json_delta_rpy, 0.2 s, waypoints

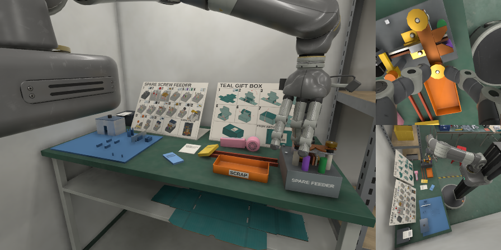R 481 -392 954, 0 0 -100, -96 28 0, 18, tips 0 -23 175, 30 106 171, 0 19 177, -30 107 170. Base. Camera -98 -325 1130, 87 40 -27, 42 -91 -1

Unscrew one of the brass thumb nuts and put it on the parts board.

{"arm": {"position": {"x": -0.8, "y": 0.4, "z": -0.1}, "rotation": {"roll": 0.3, "pitch": 0.4, "yaw": 27.0}, "grip": 0.02, "thumb": {"thumb_x": 0.0, "thumb_y": 12.8, "thumb_z": -4.3}, "index": {"index_x": 0.0, "index_y": 2.4, "index_z": -1.7}, "middle": {"middle_x": 0.0, "middle_y": -18.4, "middle_z": -7.5}, "ring": {"ring_x": 0.0, "ring_y": -8.0, "ring_z": 5.0}}}
